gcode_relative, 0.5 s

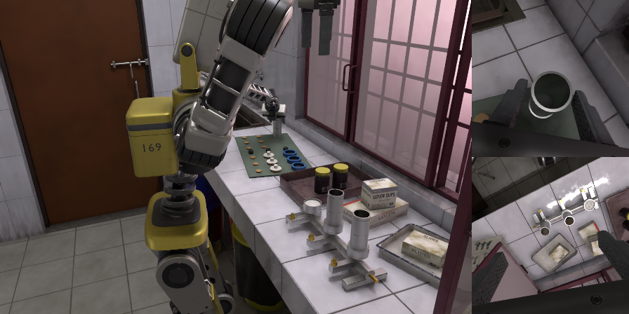R 304 -157 1396, 0 0 -100, 0 100 0, 110. L 441 793 917, 31 62 -73, 90 -45 0, 55. Base. Camera 40 -963 1506, 10 91 -40, 99 -12 -4

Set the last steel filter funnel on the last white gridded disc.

T2 G91 G1 X0.5 Y0.7 Z-5.8 A0.0 B0.0 C0.0 S33.0
